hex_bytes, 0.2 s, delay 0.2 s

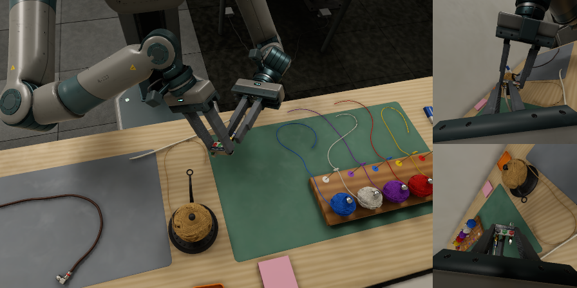R 34 603 321, 50 74 -44, -64 66 39, 54. L 68 592 344, -47 7 -88, -81 37 46, 21. Base. Camera 1519, 4 88 48, 100 -4 0

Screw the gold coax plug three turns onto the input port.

8048027FE800800800A7F7FE7FE8097F57FF29EDE8800800800
